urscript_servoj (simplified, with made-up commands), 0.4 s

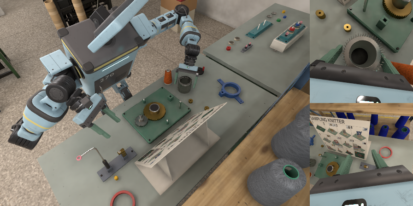R joints 111 52 -40 115 -100 95 30, 531 -243 1175, 63 31 -71, 44 -90 0, 60. L joints 81 95 -66 131 -76 43 -34, 393 313 896, 30 -55 -78, -87 -49 0, 108. Torso joints 386. Base. Camera 911 -336 1750, -49 38 -78, 66 75 -4
right: servoj([1.9403, 0.9087, -0.6908, 2.0065, -1.7476, 1.6555, 0.5205])
right: rq_move(116)
left: servoj([1.4154, 1.6573, -1.1590, 2.2898, -1.3224, 0.7558, -0.5916])
left: rq_move(5)
set_torso([0.386])
set_base([0.000, 0.000, 0.0000])

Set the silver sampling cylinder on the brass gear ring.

left: servoj([1.4150, 1.6591, -1.1592, 2.2901, -1.3211, 0.7551, -0.5936])
left: rq_move(116)
set_base([0.000, 0.000, -0.0001])
